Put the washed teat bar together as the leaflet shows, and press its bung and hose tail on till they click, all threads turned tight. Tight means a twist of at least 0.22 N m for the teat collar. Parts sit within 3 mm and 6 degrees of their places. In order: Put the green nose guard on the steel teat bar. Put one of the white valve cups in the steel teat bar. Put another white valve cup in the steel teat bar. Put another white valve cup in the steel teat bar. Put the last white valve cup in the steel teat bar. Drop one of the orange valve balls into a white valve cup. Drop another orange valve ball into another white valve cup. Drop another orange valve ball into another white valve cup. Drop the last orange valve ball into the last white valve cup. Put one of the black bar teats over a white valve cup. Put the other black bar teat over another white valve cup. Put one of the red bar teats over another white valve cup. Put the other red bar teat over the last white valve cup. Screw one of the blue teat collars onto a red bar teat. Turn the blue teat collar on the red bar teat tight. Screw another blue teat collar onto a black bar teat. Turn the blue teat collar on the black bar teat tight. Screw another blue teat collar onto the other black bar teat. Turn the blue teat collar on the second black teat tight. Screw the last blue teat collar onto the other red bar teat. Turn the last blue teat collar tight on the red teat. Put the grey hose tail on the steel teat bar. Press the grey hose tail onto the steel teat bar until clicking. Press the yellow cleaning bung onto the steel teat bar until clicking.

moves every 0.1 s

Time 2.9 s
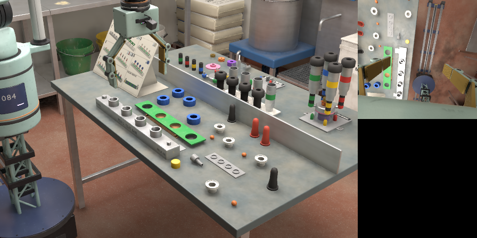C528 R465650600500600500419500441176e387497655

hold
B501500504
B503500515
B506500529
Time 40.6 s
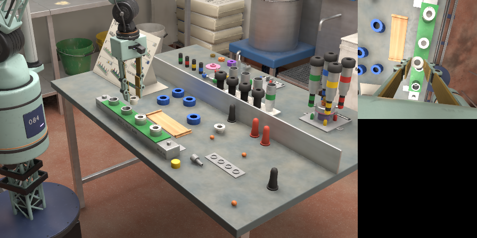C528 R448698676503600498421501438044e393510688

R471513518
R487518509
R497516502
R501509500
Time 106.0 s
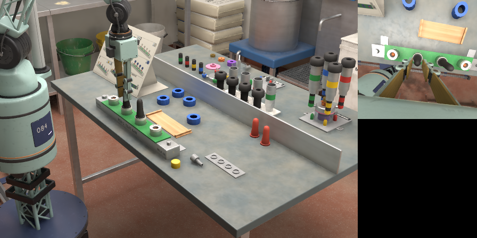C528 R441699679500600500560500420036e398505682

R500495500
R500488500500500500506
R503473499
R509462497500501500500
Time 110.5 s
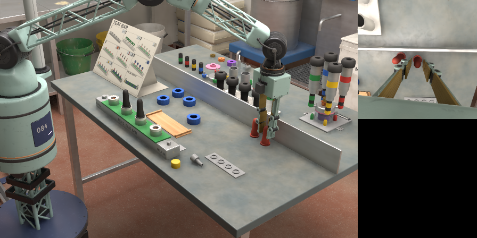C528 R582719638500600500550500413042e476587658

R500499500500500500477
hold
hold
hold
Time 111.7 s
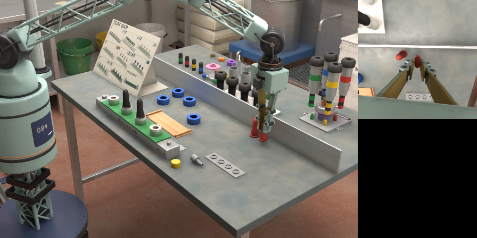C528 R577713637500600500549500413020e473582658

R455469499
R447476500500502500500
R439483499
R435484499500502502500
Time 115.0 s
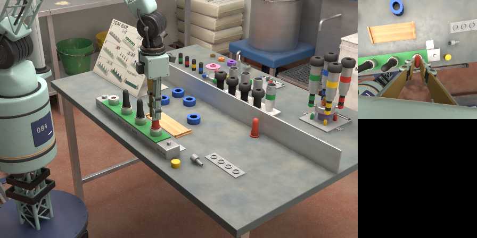C528 R475699635500600500536500407022e413516657

hold
hold
hold
hold
R500495500
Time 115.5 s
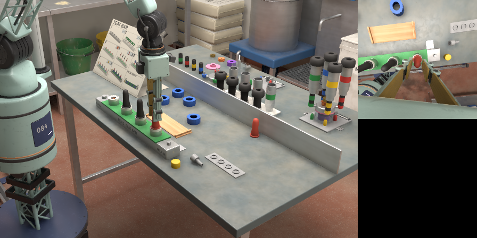C528 R475699635500600500536500407036e413516657

R501487500500500500506
R508473502500499500500
R519464503500498500500
R536467507500497500500
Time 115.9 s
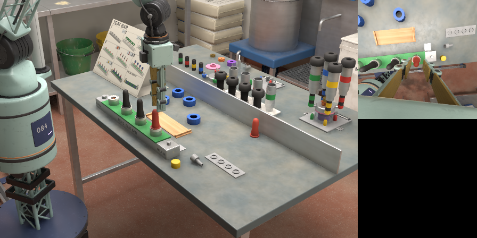C528 R480687636500600500538500407042e408513660

R553477509500496500500
R564490511500495500500
R567498512500495500500
R567505512500496499500
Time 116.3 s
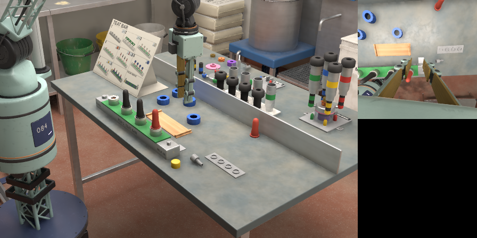C528 R507683641498600500544501410042e419519663

R567508513500496499500
R567509512500496498500
R568510513500496497500
R568510512500496497500
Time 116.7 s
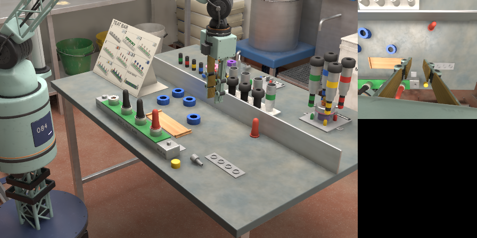C528 R535686646498600500549501413042e438534665

R567511512500497497500
R567514512500497497500
R565518512500497497500
R559527511500497497500
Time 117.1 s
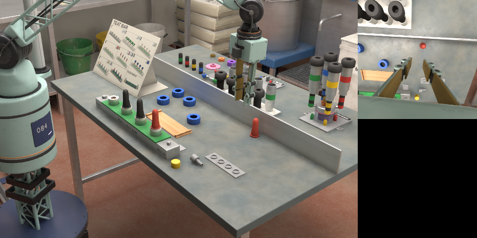C528 R562691651497600500553501415042e457553667

R550535509
R532537506
R515532503
R504520501
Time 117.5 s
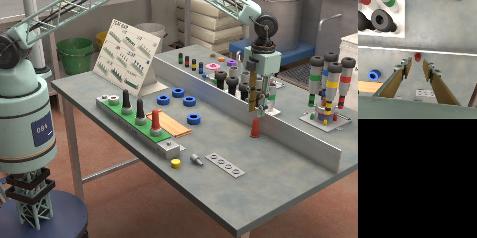C528 R573705653498600500554501416042e469571668

R502511500
hold
hold
hold
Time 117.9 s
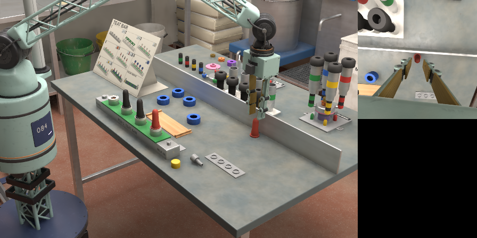C528 R573707653500600500554500416042e469571668

R501507500
R502515500
R502524500
R500528500
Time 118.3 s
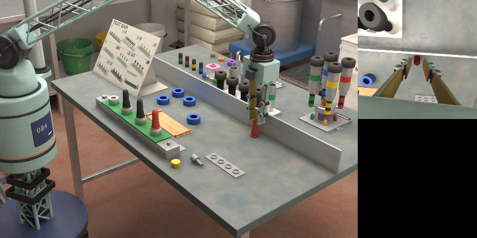C528 R574714653500600500554500416042e470574668

R500523500
R500512500
hold
R500501500
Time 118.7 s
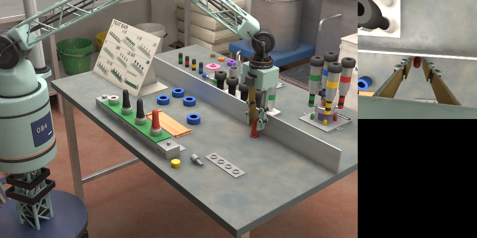C528 R574719653500600500554500416042e472577667

hold
R500500500500499500477
hold
hold
hold
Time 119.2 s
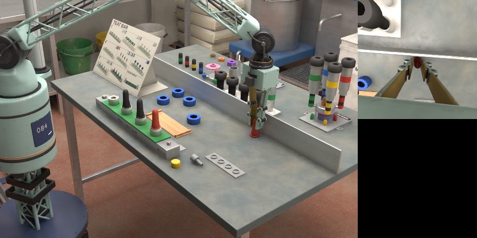C528 R574719653500600500555500416026e472577667

hold
hold
hold
hold
R500494500
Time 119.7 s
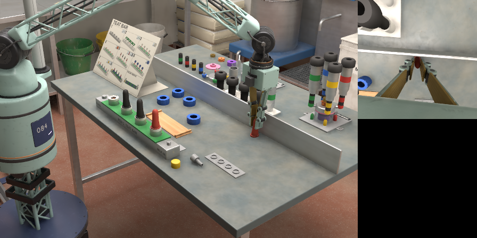C528 R574719653500600500555500416021e472577667

R500484500
R500466500
R500452500
R500445500
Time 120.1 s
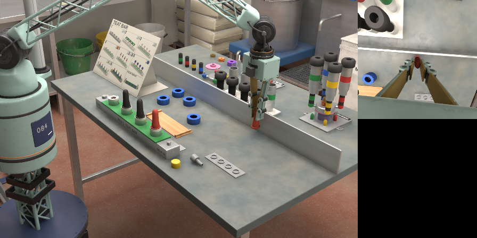C528 R574706653500600500555500416021e468570668

R500448500
R500463500
R500478500
R500493500
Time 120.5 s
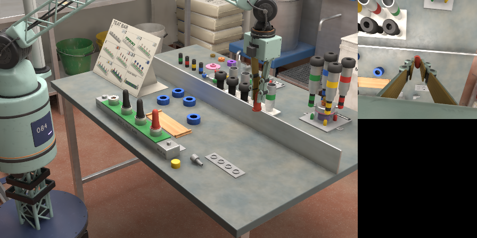C528 R574689653500600500555499416021e464563668

R500499500
hold
hold
hold
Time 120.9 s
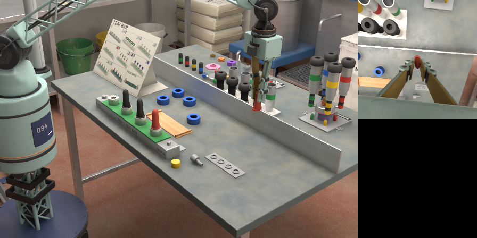C528 R574689653500600500555500416021e464564668

hold
B496502500
B486508500
B472516500
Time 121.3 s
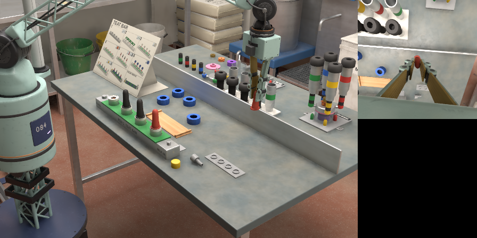C528 R572689656499600500555501416021e463564670

B461522500
B455526500
B456525500
B463520500
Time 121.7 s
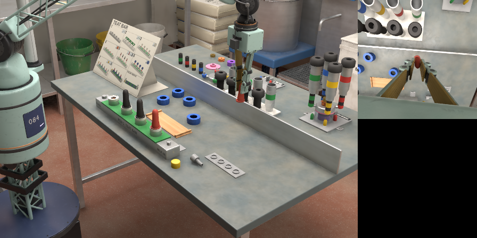C528 R559689674500600500555500416021e451564687

B475514500
hold
hold
hold
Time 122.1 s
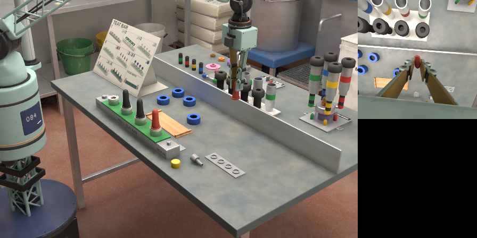C528 R556689678500600499555499416021e446563693

hold
hold
hold
R494500501
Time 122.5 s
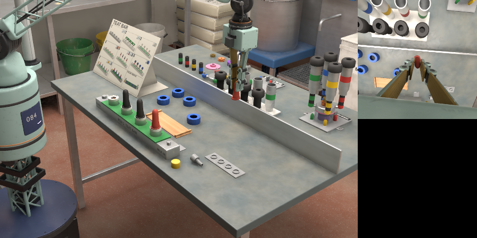C528 R556689678500600500555500416021e446564693

R486499503
R470499506
R455498509
R442498511
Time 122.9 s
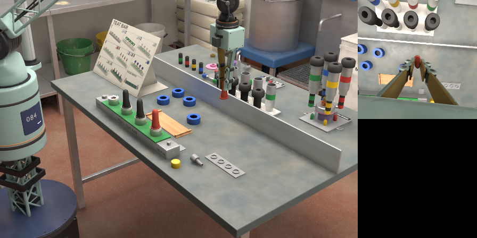C528 R541689681501600500555499416021e439553694

R436498512500499501500
R433498513
R433498513
R433498513
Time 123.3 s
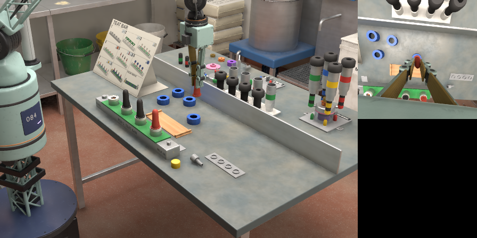C528 R512689686502600499555498417021e421533698

R433499512501499503500
R433499512
R434499513
R434499514501499503500
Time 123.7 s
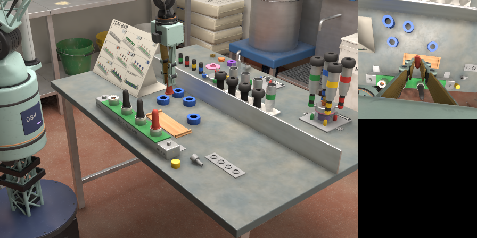C528 R484689691503600500556498417021e404519700

R433499513
R433499512500499503500
R433500513
R434501514501499503500
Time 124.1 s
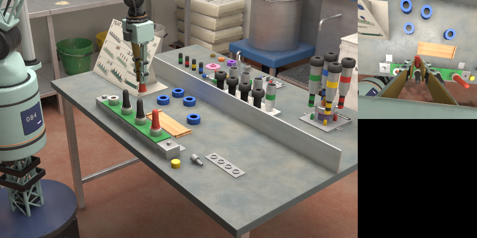C528 R455689697503600499557498418021e387509704

R434503513501498503500
R437506512
R444510510
R462515507501499504500
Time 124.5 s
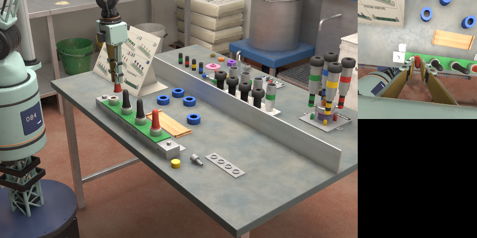C528 R429692702503600500559498419021e374502706

R481519504
R495516501
R499510500500500502500
hold
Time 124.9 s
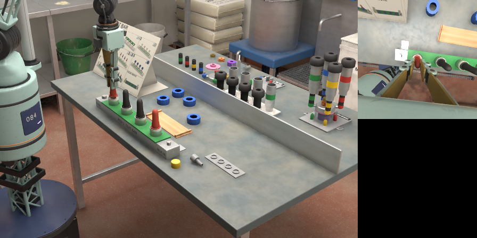C528 R426698702500600500560500420021e379505706

hold
hold
hold
hold
R500501500
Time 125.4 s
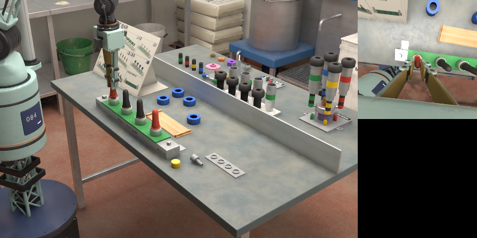C528 R426698702500600500560500420021e379505706

R500503500
R500504500
R500503500
R500502500
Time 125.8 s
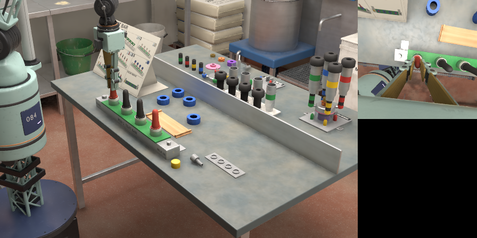C528 R426699702500600500560500420021e381506706

hold
hold
hold
R501501500500500500515
hold
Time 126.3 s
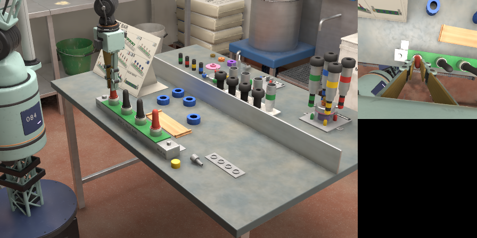C528 R426699702500600500560500420021e381506706

hold
hold
hold
hold
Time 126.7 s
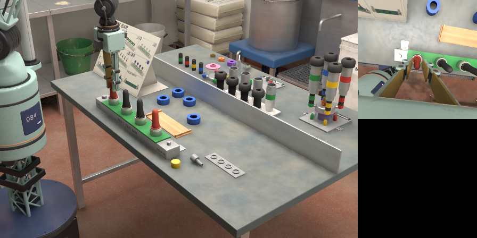C528 R427699702500600500560500420036e381506706

hold
hold
R500495500
R500488500500500500534
R504477503500499500500
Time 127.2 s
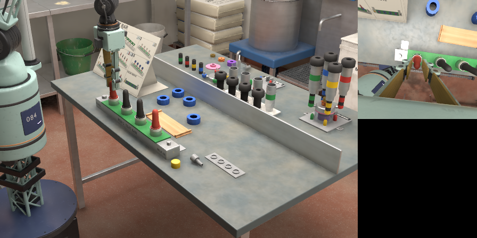C528 R427697702500600500560500420036e378504706

R511470507500498500500
R524474516500496500500
R537485524500494500500
R548500531500493501500
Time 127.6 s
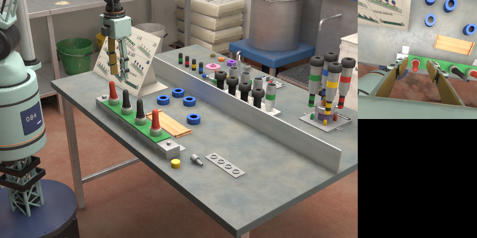C528 R436687708500600499564499423070e373502710

R552508534501493500500
R554513536501493499500
R553513536501494499500
R553512536501495499500
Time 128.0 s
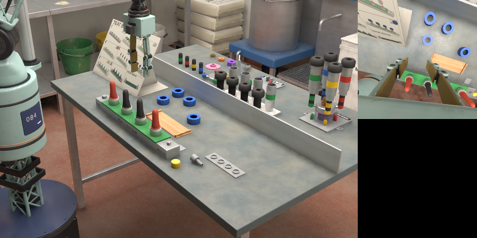C528 R458690723498600498571500430070e390510718

R554513535502495498500
R554513536502495498500
R553514535502495498500
R550519534502496497500
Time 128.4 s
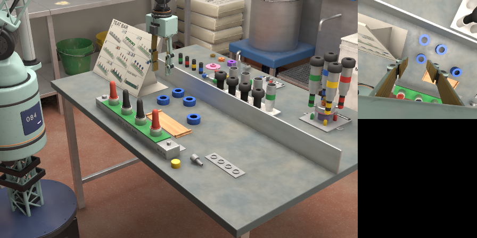C528 R480695738497600499576501435070e406521727

R546527530501497497500
R534539522501498497500
R522547514
R510543507502499497500
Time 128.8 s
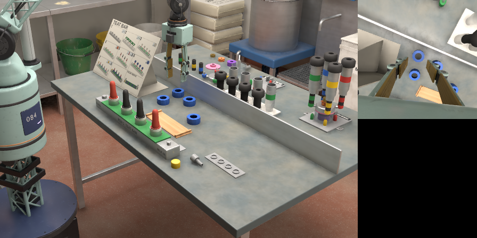C528 R495710748498600499578501437070e422536734

R504532503
R500518500
R500510500
R500504500
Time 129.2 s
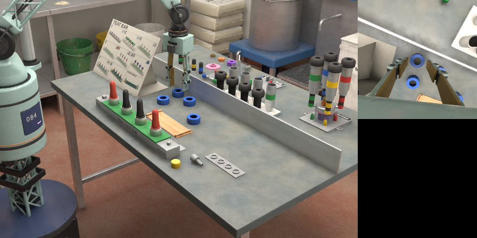C528 R496720749499600500578500438070e427541735

hold
hold
R500504500
R500509500
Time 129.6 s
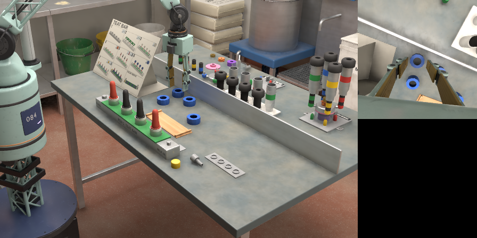C528 R496720749500600500578500438070e427541735

R500515500
R500517500
R500513500
R500507500
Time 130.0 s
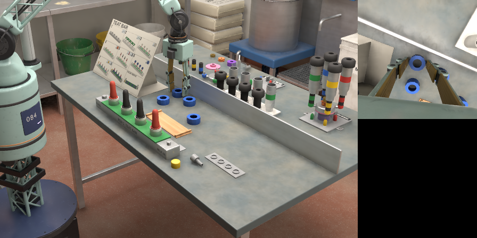C528 R496727749500600500578500438070e431545735

hold
R500501500
hold
R500500500500500500481
hold
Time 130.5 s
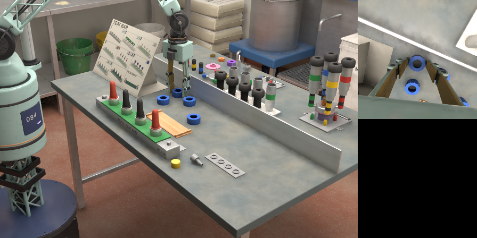C528 R496727749500600500578500438070e431545735

hold
hold
hold
hold
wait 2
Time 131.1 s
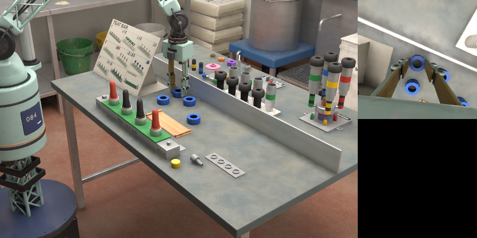C528 R496727749500600500578500438055e431545735

R500495500
R499487499500497500500
R494471496500490500500
R488459492500481500500
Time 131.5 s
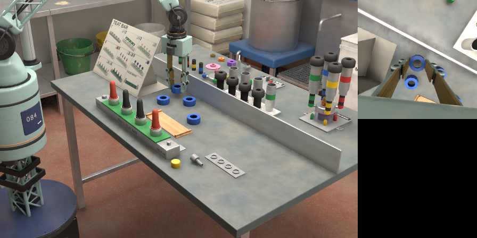C528 R494719748501600500584500447055e427541734

R476453484500473501500
R466456477499467501500
R460463473499465501500
R458470472499464502500
